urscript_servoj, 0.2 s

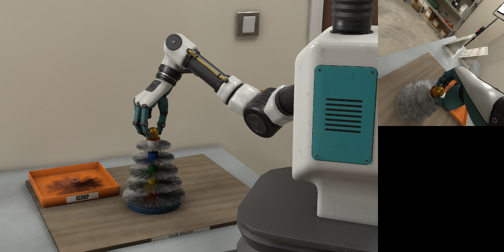R joints 44 37 77 66 -103 -54, 537 -396 981, -1 0 -100, 52 86 -1, 22, tips 15 28 124, 24 66 125, 6 64 125, -10 40 64, -21 40 58. Torso joints 359. Base. Camera -97 1001 1468, 34 -89 -29, -93 -36 0
servoj([0.7655, 0.6383, 1.3483, 1.1468, -1.8000, -0.9445])
rq_move(197)
set_thumb([0.015, 0.028, 0.124])
set_index([0.024, 0.066, 0.125])
set_middle([0.006, 0.064, 0.125])
set_ring([-0.010, 0.040, 0.064])
set_little([-0.021, 0.040, 0.058])
set_torso([0.359])
set_base([0.000, 0.000, 0.0000])

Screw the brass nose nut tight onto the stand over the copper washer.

servoj([0.5858, 0.6839, 1.6064, 1.0141, -1.5876, -0.4485])
rq_move(237)
set_thumb([0.017, 0.042, 0.120])
set_index([0.023, 0.059, 0.123])
set_middle([0.006, 0.059, 0.123])
set_ring([-0.010, 0.040, 0.061])
set_little([-0.020, 0.040, 0.056])
set_base([0.000, 0.000, 0.0005])
